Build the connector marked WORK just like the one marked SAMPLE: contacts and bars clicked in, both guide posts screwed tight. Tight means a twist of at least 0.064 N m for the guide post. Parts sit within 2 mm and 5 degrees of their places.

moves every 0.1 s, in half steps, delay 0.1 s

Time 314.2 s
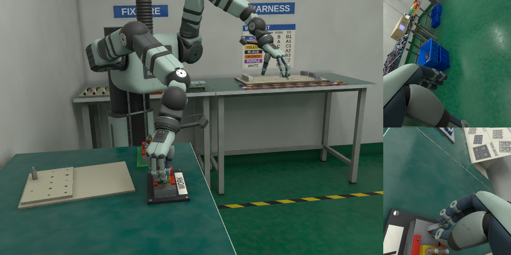C516 R483586451500600499460499409005t512529604i520548606m505546606r492535547e460502525 L581543588499600501434499575081t513510603i518411604m503411605r489410602e510457619

R500480502502428500500i500500499m500500499
R500476502502392500500t500499499i500500499m500501499
R500480504502380498500i500502500
R498488504500380498500t500497500i500505500m500504500r500500502
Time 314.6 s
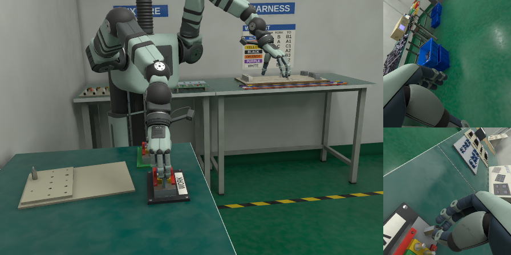C516 R483582451499600499514499401007t512528604i520549605m505547605r492534548e450492523 L581542588499600500434499575081t513510603i518411604m503411605r489410602e510456619

R498494502500380498500m500506500r500500504
R498502502500380500500t501499501r500500505
R498510502500382500500r500500504
R496512502500398500500r500500503
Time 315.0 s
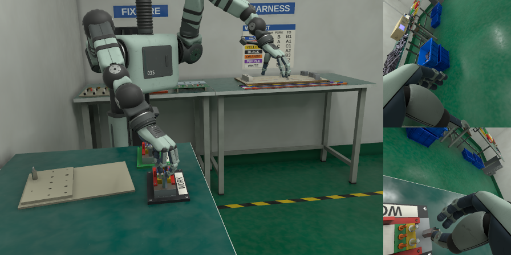C516 R484581450500600499584499446015t512526604i520553605m505552605r492533553e435494517 L581543588499600501434499575081t513510603i518411604m503411605r489410602e511457619

R494512504500428500500e479594475
R496510504500452500500e485576485
R498506504500462500500r500500501
R498506504500464500500
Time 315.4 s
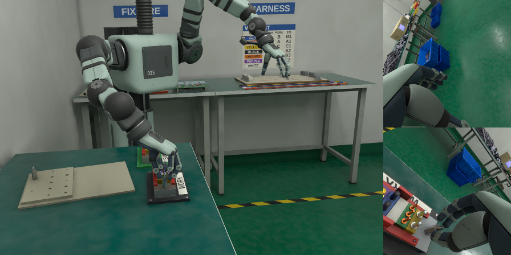C516 R483584450500600499600499493015t513526605i520553605m505553605r492533555e430511511 L581542588500600501434499575081t513510603i518411604m503411605r489410602e510457619

R500508504500464502500e524584503
R500508502498466502500e541586512
R500502506500478500500e537558514
R497500510t500502500m500499500
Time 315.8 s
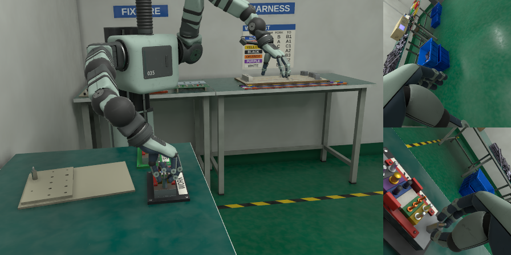C516 R483586450500600499598500519015t513526605i520553605m505553605r492533555e436531512 L581543588499600501434499575081t513510603i518411604m503411605r489410602e510457619

R500494508500500498500t500505500i500496500m500496500
R498496506t500505500
R500496506500502500500t500505500m500496500
R500498506500504502500t500500499i500499500m500495500
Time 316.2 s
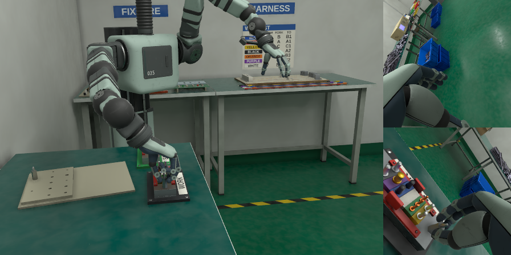C516 R483586450501600499598500519009t513529605i520551605m505550605r492533555e436530512 L581542588500600500434499575081t513510603i518411604m503411605r489410602e510457619

R502496506498518502500i500501500
R502498506498534500500m500495500
R498496508500544498500t500501500i499500500
R498496508500548498500t500506499i499497500m500499499
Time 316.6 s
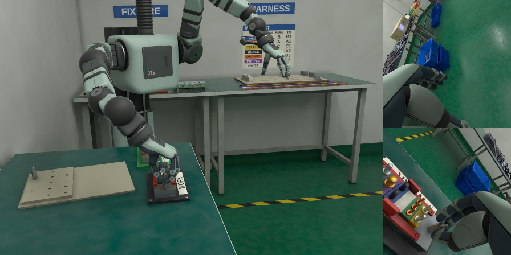C516 R483586450500600498600500502008t512527604i520551605m505545605r492533555e431521511 L581543588499600501434499575081t513510603i518411604m503411605r489410602e510457619

R500498506500550500500t501511497i499495498m500497497r500500498e512436509
R502498506502570500500t502513496i500494498m500495496
R504498506502598498500t503513496m500493496r500500497
R502496506500614500500t503514495e546426532
